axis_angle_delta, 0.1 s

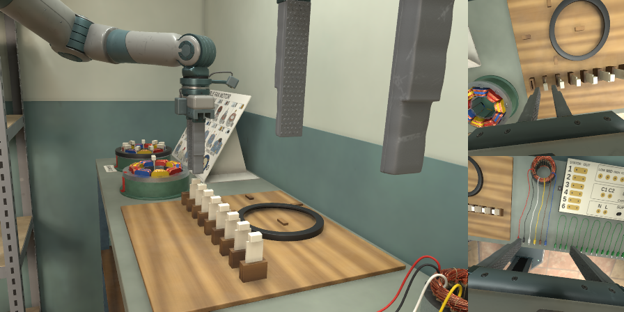R 467 -234 286, 0 0 -100, 0 -100 0, 128. L 525 356 117, 0 0 -100, 1 -100 0, 30. Base. Camera 286 -477 331, 36 91 -21, 93 -37 3

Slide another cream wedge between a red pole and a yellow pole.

right position: 0.0 0.0 0.0
left position: 0.0 0.1 -1.5; rotation: 0.05 0.12 -0.99 0.6
base: 0.0 0.0 0.0
